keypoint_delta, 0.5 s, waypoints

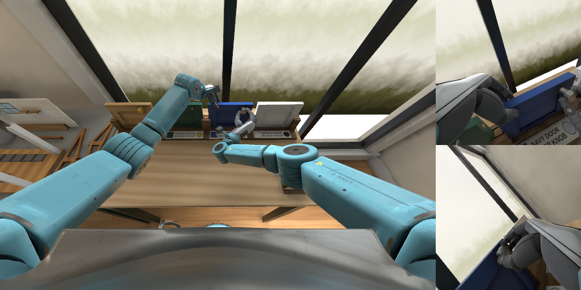R 118 468 494, -1 1 100, 99 -17 1, 18, tips 14 29 125, 25 62 126, 6 63 125. L -4 459 535, 43 90 0, 1 0 -100, 13, tips 16 -32 124, 24 -60 126, 7 -60 125. Base. Head 0 56. Camera 631, 0 83 56, 100 0 0

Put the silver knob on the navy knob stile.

R500500503515497500485503500t502515496i498491497m500495498 L500502500500500512500500486t503473489i498514495m499514493 B500500500
